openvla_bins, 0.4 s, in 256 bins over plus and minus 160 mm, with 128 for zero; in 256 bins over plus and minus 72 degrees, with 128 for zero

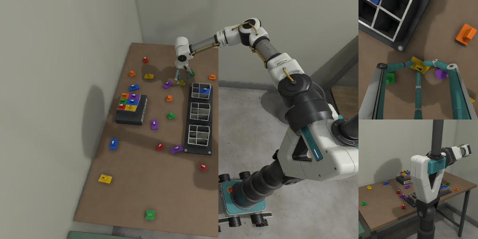R 15 -266 1375, 0 51 86, -100 -8 5, 32, tips 0 -22 199, 19 12 199, -19 11 199. Base. Camera 1946, 0 -50 -86

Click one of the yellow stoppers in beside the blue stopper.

129 128 129 128 128 128 46 128 128 128 128 128 128 128 128 128 128 128 128
